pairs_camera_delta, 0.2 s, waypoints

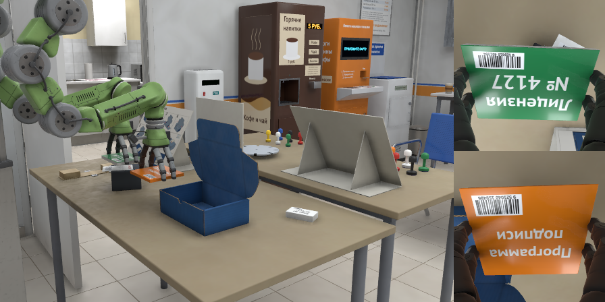R -233 70 1477, 1 98 22, -61 -17 78, 126, tips 18 -77 145, 18 78 144, -18 78 144, -18 -77 145. L -392 24 1659, 0 98 22, -61 -17 78, 126, tips 18 80 143, 18 -80 143, -18 -80 143, -18 80 143. Base. Camera 510, 0 -98 -22

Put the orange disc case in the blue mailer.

R: position x=+1 y=+0 z=+0 rotation rx=+0.0 ry=+0.0 rz=+0.1 grip=-3 thumb thumb_x=+0 thumb_y=+11 thumb_z=+4 index index_x=+0 index_y=-15 index_z=+5 middle middle_x=+0 middle_y=-17 middle_z=+5 ring ring_x=+0 ring_y=+19 ring_z=+6 | L: position x=+1 y=+0 z=+0 thumb thumb_x=+0 thumb_y=-13 thumb_z=+5 index index_x=+0 index_y=+21 index_z=+7 middle middle_x=+0 middle_y=+14 middle_z=+5 ring ring_x=+0 ring_y=-18 ring_z=+6 | base forward=-7 left=-55 turn_left=+0.1
